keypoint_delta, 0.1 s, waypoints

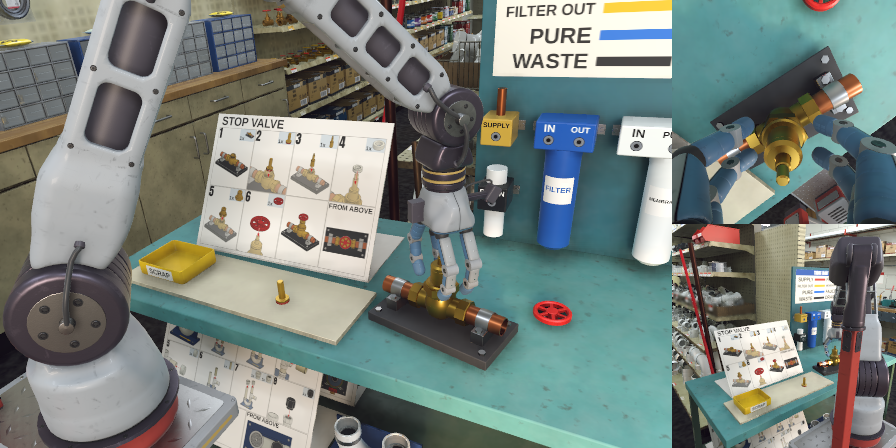R 131 418 666, 0 100 0, 32 0 -95, 57, tips 18 -37 147, 18 37 147, -18 37 147, -18 -37 147. Camera 514, -3 43 90, 100 7 0

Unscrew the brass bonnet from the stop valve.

R500508500501499500501499500i500501499m500500500r500500500
